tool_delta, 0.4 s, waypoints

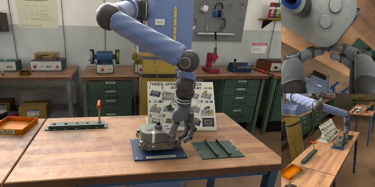R 188 486 821, 0 100 0, 78 0 63, 16, tips 0 -21 159, 15 19 160, -15 16 159. Base. Camera 552, 1 31 95, 100 -2 0

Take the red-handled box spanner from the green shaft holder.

R500501496500500500502t500500500i500501500m500503501
